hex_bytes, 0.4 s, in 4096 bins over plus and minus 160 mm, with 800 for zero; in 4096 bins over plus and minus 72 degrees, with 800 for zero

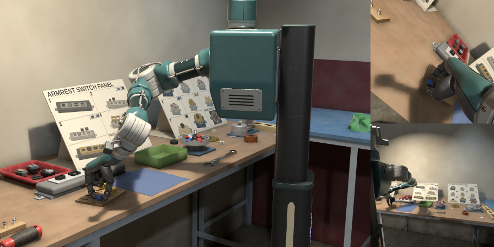R -236 489 1345, 0 100 2, -92 -1 39, 10, tips 15 29 124, 15 65 126, 7 43 74, -10 40 66, -22 39 60. Base. Camera 515, 0 21 98, 100 0 0

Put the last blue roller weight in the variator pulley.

800800800800800800FAE80484F80080E79C803800800800800800800800800800800800800
